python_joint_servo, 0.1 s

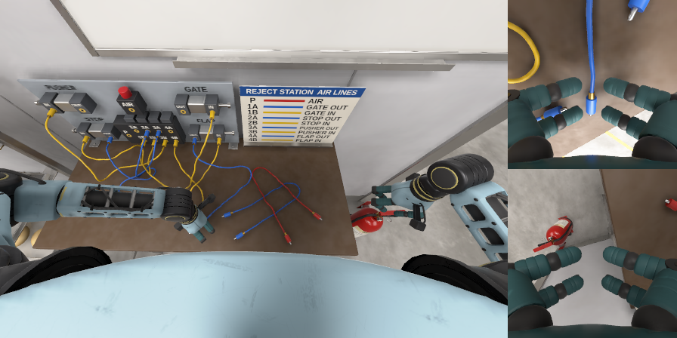R joints -38 51 25 131 55 -95 -55, 288 -386 131, 0 0 -100, 29 96 0, 20, tips 19 -18 109, 19 18 109, -19 18 109, -19 -18 109. L joints 55 58 -111 126 41 -65 129, 250 190 11, -1 0 -100, -70 -71 0, 20, tips 19 18 109, 19 -18 109, -19 -18 109, -19 18 109. Torso joints 835. Base. Head 1 62. Camera 116 1 676, 47 1 -88, 2 -100 0
right.servo_j([-0.663, 0.891, 0.438, 2.280, 0.962, -1.666, -0.966])
right.gripper.move(0.020)
right.move_thumb(0.019, -0.018, 0.109)
right.move_index(0.019, 0.018, 0.109)
right.move_middle(-0.019, 0.018, 0.109)
right.move_ring(-0.019, -0.018, 0.109)
left.servo_j([0.965, 1.008, -1.938, 2.207, 0.719, -1.140, 2.256])
left.gripper.move(0.020)
left.move_thumb(0.019, 0.018, 0.109)
left.move_index(0.019, -0.018, 0.109)
left.move_middle(-0.019, -0.018, 0.109)
left.move_ring(-0.019, 0.018, 0.109)
torso.move(0.835)
base.move(0.000, 0.000, 0.000)
head.move(0.022, 1.079)

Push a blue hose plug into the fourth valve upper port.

right.servo_j([-0.665, 0.889, 0.440, 2.281, 0.962, -1.666, -0.966])
left.servo_j([0.927, 0.965, -1.945, 2.128, 0.690, -1.097, 2.245])
